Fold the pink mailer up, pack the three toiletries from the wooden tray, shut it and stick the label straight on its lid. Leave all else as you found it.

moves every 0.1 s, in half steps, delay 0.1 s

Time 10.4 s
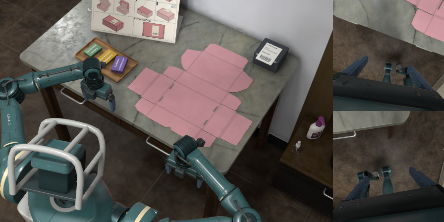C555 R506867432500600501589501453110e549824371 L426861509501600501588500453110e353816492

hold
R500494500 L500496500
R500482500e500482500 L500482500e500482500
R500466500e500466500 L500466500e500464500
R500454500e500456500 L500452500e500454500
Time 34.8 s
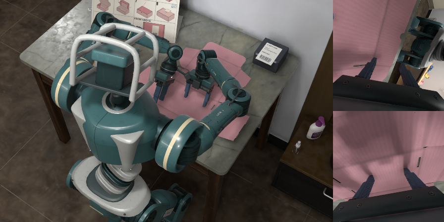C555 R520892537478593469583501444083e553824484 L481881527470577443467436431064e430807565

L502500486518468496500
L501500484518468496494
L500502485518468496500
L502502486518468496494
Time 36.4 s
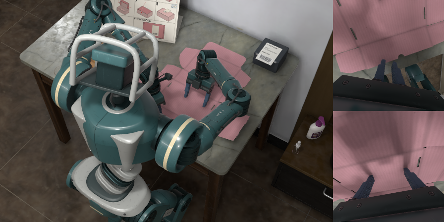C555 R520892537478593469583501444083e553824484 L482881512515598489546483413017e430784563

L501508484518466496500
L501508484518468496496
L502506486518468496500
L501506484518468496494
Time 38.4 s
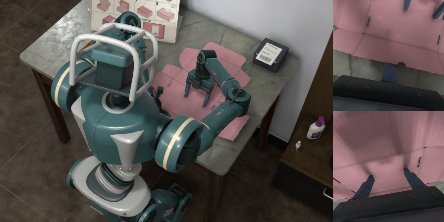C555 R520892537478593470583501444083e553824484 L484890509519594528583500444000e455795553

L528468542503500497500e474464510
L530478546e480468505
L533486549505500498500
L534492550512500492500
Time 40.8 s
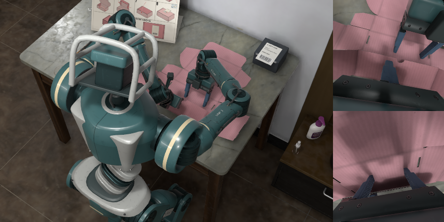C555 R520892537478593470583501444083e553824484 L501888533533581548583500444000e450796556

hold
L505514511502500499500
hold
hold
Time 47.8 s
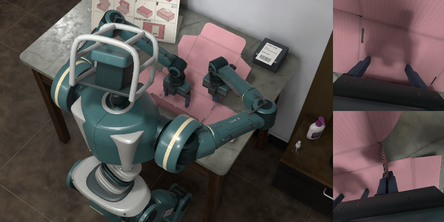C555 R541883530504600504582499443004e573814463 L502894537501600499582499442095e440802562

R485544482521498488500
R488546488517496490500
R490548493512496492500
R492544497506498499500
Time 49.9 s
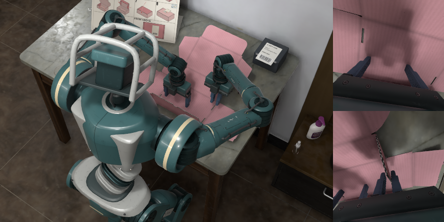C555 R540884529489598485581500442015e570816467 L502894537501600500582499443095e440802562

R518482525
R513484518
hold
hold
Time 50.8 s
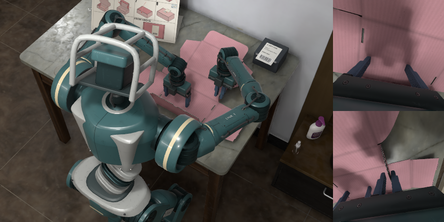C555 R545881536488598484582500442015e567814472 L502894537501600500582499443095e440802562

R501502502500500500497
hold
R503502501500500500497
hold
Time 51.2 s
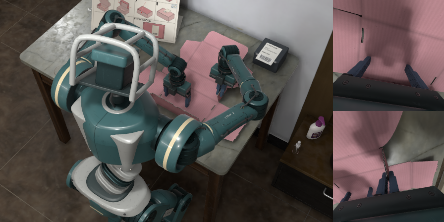C555 R546881537488598483582500442007e566814473 L502894537501600500582499443095e440802562

hold
R499502498
R493502490
R486504478500500500500
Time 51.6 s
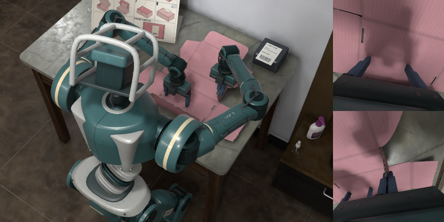C555 R546881537488598484582500442003e566814473 L502894537501600500582499443095e440802562

R480510470506500495505
R476516467514498487505
R476522467519498485500
R479530468521498484500
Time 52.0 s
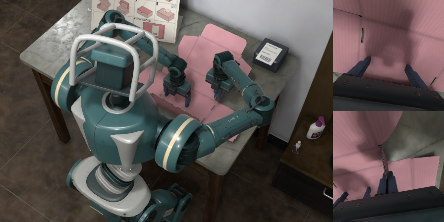C555 R543881533495600493581500442003e570813467 L502894537501600500582499443095e440802562

R480536470521498484500
R481542473519498485500
R486546480517498488500
R489550485514498492500
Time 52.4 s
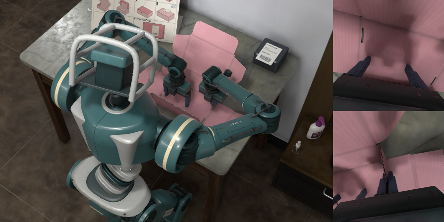C555 R539885527511598516581500441003e574814459 L502894537501600500582499443095e440802562

R494552492509496491500
R495558494503496497500
R497548499499498503500
R501532502
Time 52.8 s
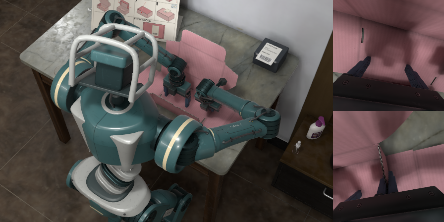C555 R538891525518595525581500442003e575817457 L502894537501600500582499443095e440802562

R502520505496498502500
hold
L495518502499500503487
L484508514498500496500
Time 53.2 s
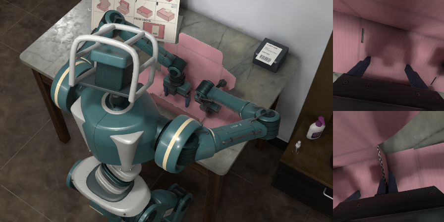C555 R538892525518595525581500442003e575818457 L502894537501600500582499443095e440802562

L470496525497502488472e449488519
L466486531494502483500e431482523
R503516501 L468478530494502481480
L467476528494502483500
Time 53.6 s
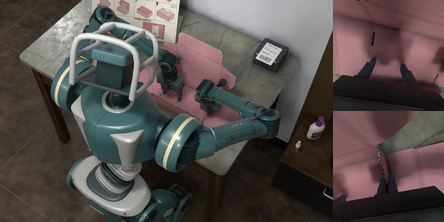C555 R538892526517595525582500442003e575818457 L496892542510599497581490442063e431800565

L468476530494502481481
L466480542490502478500
L464484552487502477481
L461488559484502474500
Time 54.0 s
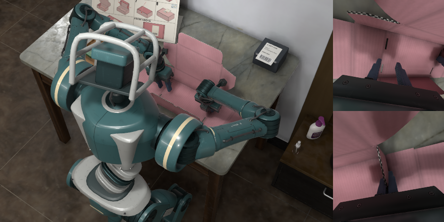C555 R538892526517595525582500442003e575818457 L488887550525596491577474442035e412799568

L461490564481504473481
L458492567480504472500
L462490566482504471483
L473492567483502473500
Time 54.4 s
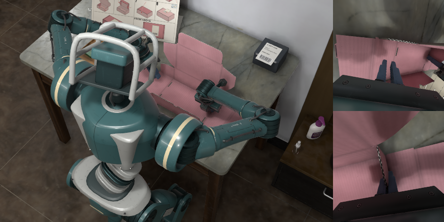C555 R538892526517595525582500442003e575818457 L480884564544587478569452446007e390805565

L490496570485502476500
L519504570487504482500
L545510565489504485500
L556514540491502491500
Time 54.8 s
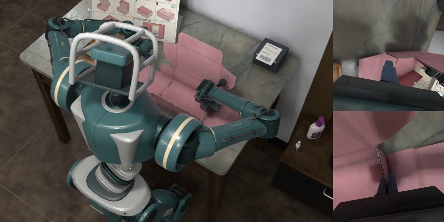C555 R538892526517595525582500442003e575818457 L480883579557576468559436451000e385812563

L551518512496500495500e551518510
L548520489e536508506
L539518475e524506504
L514512472507500497500e493502499
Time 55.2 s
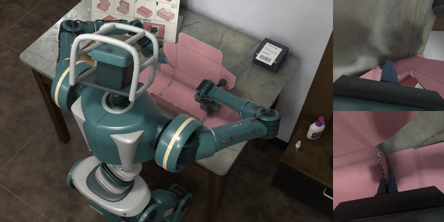C555 R538892526517595525582500442003e575818457 L491887581559573466556432453000e397817565

L488508475515500493500e462494493
L481506478524498489500e448488491
L485506476529498487500e449486490
L488504475531498486500
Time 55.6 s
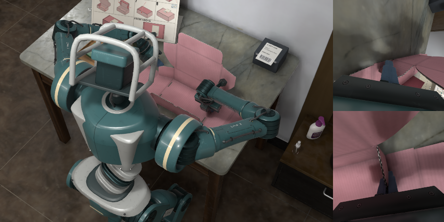C555 R538892526517595525582500442003e575818457 L489888575564573476552436444000e391816565

L493504475530498489500
L497506475524494500500
L501504482517492512500
L501502484515490519500
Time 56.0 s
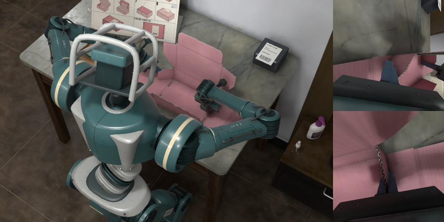C555 R538892526517595525582500442003e575818457 L488889570568573491550444434000e386811564

L503502483515488524500
L505502482517486523500
L508502483520484524500
L510500482521484526500
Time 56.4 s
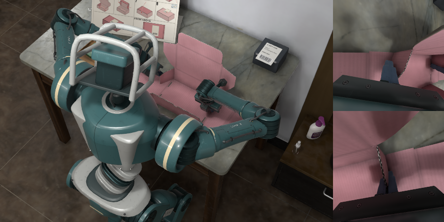C555 R538892526517595525582500442003e575818457 L488889565556583505563461433000e393803566

L513500481521484526500
L513498481518484525500
L514500483518484525500
L517500484518486525500
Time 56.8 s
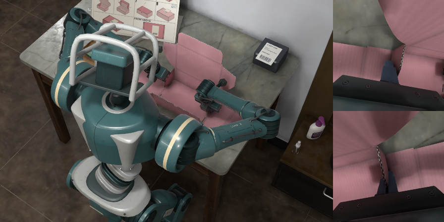C555 R538892526517595525582500442003e575818457 L490888560536590525577487438000e405804568

L525500482512490517500
L533500481506496508500
L539502484502498504500
L544502491
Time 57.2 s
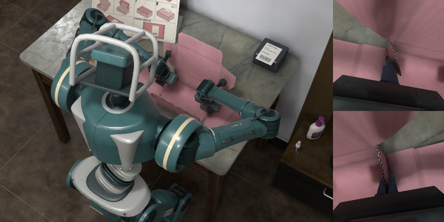C555 R538892526517595525582500442003e575818457 L496888557524591535582500442000e420805567

L547504503e541498492
Re498500505 L537500509e530496493
L499484507496500502500
L460466499493500503500
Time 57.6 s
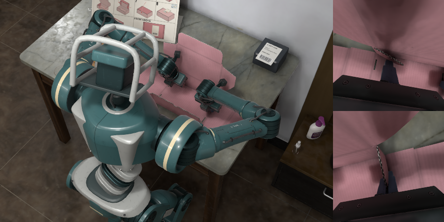C555 R538892526517595525582500442003e575818457 L504888557524591534582500442000e429805565

L440456488488500508500
L441452481484500509500
L463468486490502507500
hold
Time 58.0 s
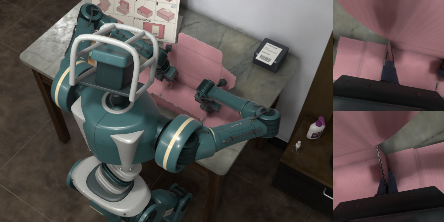C555 R538892526517595525582500442003e575817457 L492878554519594527582499442000e418799567

hold
hold
hold
hold
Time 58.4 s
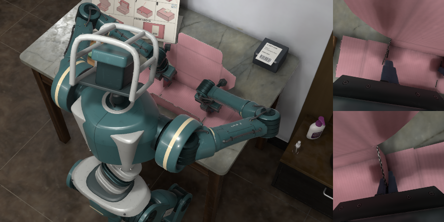C555 R538892526517595525582500442003e575817457 L492878554519595526581500442000e417798567

hold
hold
L472478478490500507500e482478499
L443456453480500514500e464464499
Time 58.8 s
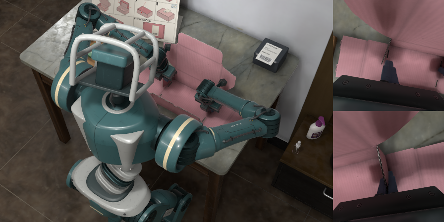C555 R538892526517595525582500442003e575817457 L491878553518595525581500442000e417798567

L434460438477500517500
L433480430479500516500
L432492423481500515500
L434500422482500513500e482500499
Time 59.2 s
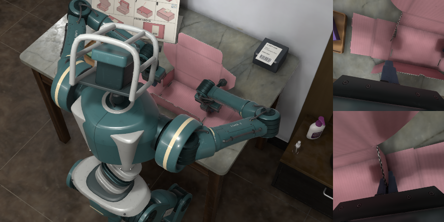C555 R538892526517595525582500442003e575817457 L476870539507599510581500442000e410793567

L446522435483500512500e492508502
L461546454488500508500
L479572479494500505500
L495586498
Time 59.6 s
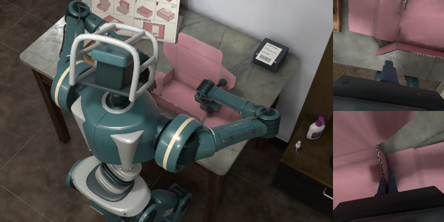C555 R538892526517595525582500442003e575817457 L466877527501600500581500442000e407795568

L500576515
L502554528
L501528541
L501510550
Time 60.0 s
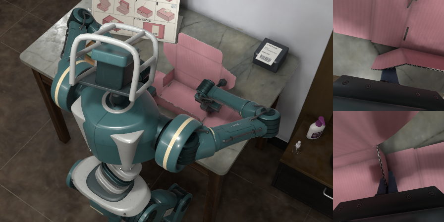C555 R538892526517595525582500442003e575817457 L466891530500600500581500442000e408805568

L507500554e483486501
L513498553
L523496546
L532494541
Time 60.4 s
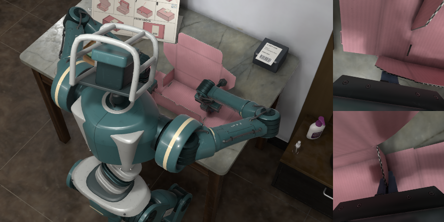C555 R538892526517595525582500442003e575817457 L468891542500600500581500442000e405803568

L543494531
L549494521
L554494508
L556496498
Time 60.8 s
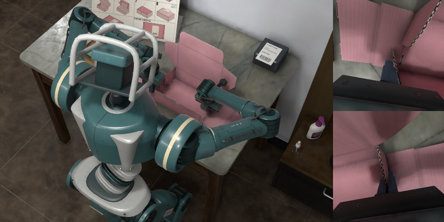C555 R538892526517595525581500442003e575817457 L476890548500600500581500442000e410803568

L553500487e556502497
L548500476e552498494
L540500467
L529502458
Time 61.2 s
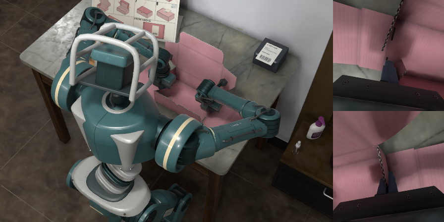C555 R538892526518595525581500442003e575817457 L487889544500600500581500442000e421803567

L518504452
L504502456
L487492495
L471482537
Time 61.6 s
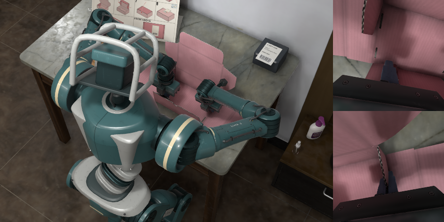C555 R538892526518595525581500442003e575817457 L490889535500600500581500442000e428804566

L459476560497498499500e431476512
L451476566496500495500e418478509
L443476568495500494500e403484505
L435476569492500493500e394492498
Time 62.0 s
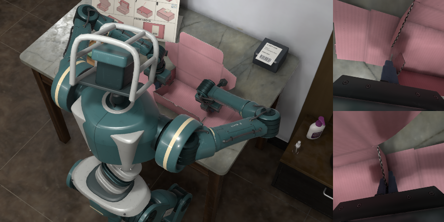C555 R538892526517595525581500442003e575817457 L480884548503600499581497442000e415800568

L434482572491500491500e397498490
L430492574491500491500e398500483
L429498576493500490500e409502478
L431500575494500492500
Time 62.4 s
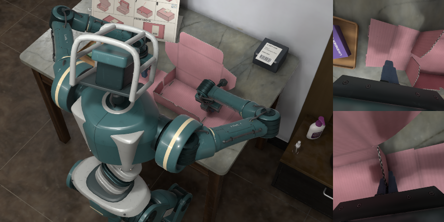C555 R538892526517595525581500442003e575818457 L465881563510599493581488443000e392800566

L440506565494500492500
L450516554495500494500
L473530532496500495500
L494540511
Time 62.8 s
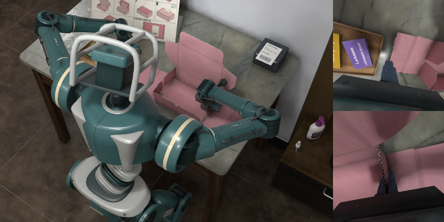C555 R538892526517595525581500442003e575818457 L454882576515598489580481443000e378802561

L503534501499500498500
L502520499
hold
hold
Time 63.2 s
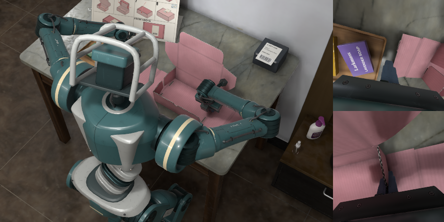C555 R538892526517595525581500442003e575818457 L453888577517598488580479443000e378804561

L503502501
hold
L502504504
L508514507498502501500
L516524510
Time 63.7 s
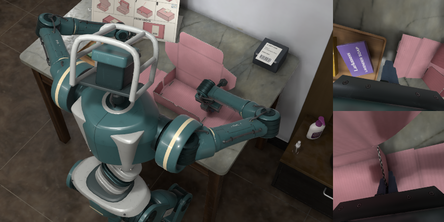C555 R538892526517595525581500442003e575818457 L453889577517598488580479443000e378805561

L522510501498502496500
L527488488498500495500
L528472480494500492500
L537468474490500487500e503492501
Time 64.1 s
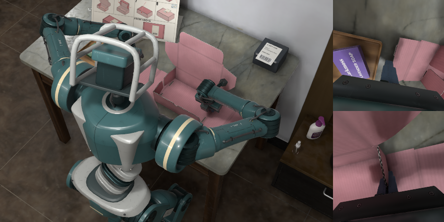C555 R538892526517595525581500442003e575818457 L457890577518597487579478443000e381806563

L542470472488500483500e500494500
L543474469487500482510
L534474473487500482500
L533472476487500482521
